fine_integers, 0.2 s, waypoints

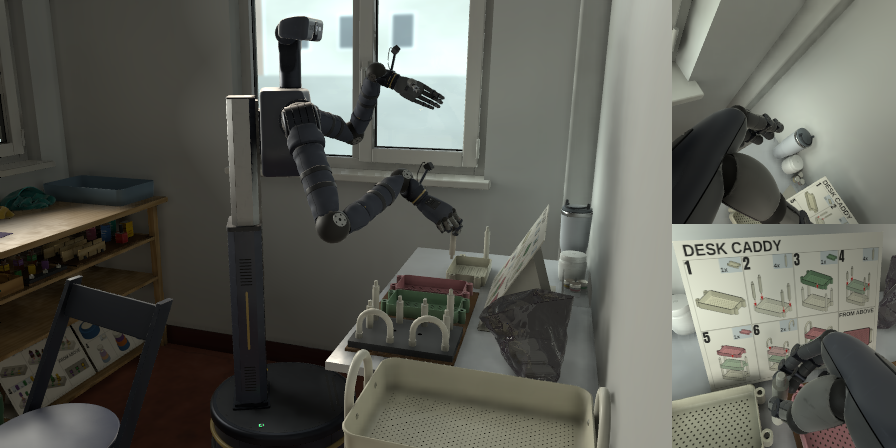R 530 -246 194, 47 29 -83, 53 -85 0, 12, tips 15 37 124, 22 64 125, 4 62 122, -10 40 66, -21 39 59. L 539 115 584, 38 -86 -33, -84 -47 25, 96, tips 15 12 123, 21 -106 124, 4 -106 125, -13 -107 122, -28 -104 102. Base. Camera -30 -2039 690, 11 96 -25, 99 -11 0
52998,-24624,19416,-27559,-7882,-8369,1152,1498,3675,12415,2242,6436,12452,361,6219,12231,-973,4036,6646,-2123,3931,5935,53942,11534,58373,18834,-8877,11215,9600,1504,1197,12309,2112,-10564,12424,398,-10617,12530,-1256,-10691,12154,-2815,-10436,10222,0,0,0

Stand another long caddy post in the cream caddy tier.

55414,-19699,19105,-26750,-9284,-8138,0,1513,4410,12203,2211,6143,12378,395,5957,12118,-976,4047,6650,-2097,3933,5937,53941,11531,58361,18823,-8878,11214,9600,1502,1195,12310,2112,-10562,12425,398,-10616,12531,-1257,-10692,12153,-2816,-10435,10223,-1,-2,-3
